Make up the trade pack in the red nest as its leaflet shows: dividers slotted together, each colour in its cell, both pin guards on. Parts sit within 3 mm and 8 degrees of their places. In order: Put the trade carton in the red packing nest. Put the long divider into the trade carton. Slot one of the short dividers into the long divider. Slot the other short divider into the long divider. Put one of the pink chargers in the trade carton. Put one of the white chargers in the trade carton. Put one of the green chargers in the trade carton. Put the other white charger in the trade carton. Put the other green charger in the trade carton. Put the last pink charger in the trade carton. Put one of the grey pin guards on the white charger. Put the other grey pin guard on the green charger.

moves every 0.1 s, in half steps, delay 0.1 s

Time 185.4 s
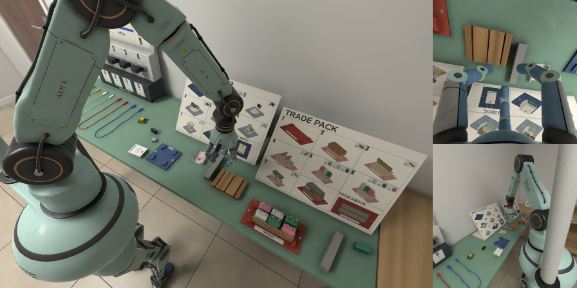C547 R506646372499600499427500569047t500468646i528516647m472516646e454516354

R474534527502464500500
R487530514502478500500
R495524505502490500500
R500514500
R500508498
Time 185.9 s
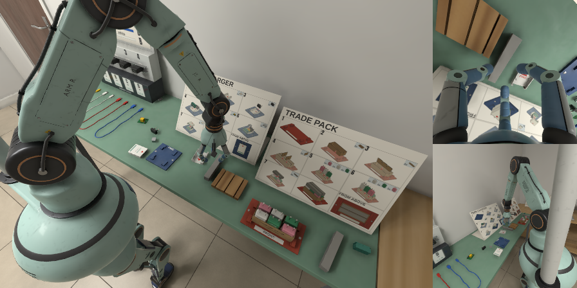C547 R501654378500600500413500549047t500468646i528516647m472516646e456519358

hold
hold
hold
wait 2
R502514500
R504530501500498500500
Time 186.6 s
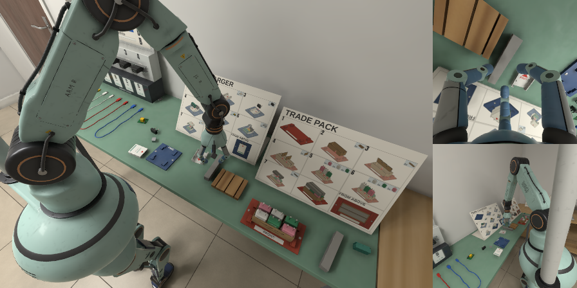C547 R501655377499600500413500549047t500468646i528516647m472516646e457520358

R504542501
R500546500
R500538500
R500526500500500498500
R500514500
